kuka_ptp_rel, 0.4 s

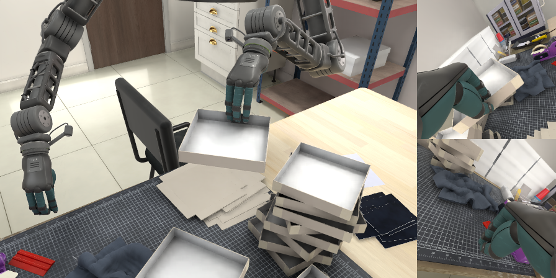R joints 21 40 -35 71 64 -28 -23, 608 -322 59, 17 7 -98, 90 39 19, 0, tips 14 39 124, 21 48 125, 4 49 125, -12 51 122. L joints 11 23 -26 128 8 -75 25, 507 115 304, 27 -8 -96, -93 23 -28, 0, tips 15 -40 124, 21 -52 126, 4 -51 124, -13 -48 122. Torso joints 463. Base. Camera 1172 143 714, -81 -10 -58, -13 99 0

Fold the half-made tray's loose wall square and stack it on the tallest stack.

R: GRIP(0.5)
L: PTP_REL {A1 -8.85, A2 3.24, A3 8.84, A4 2.93, A5 -6.89, A6 0.35, A7 7.41}
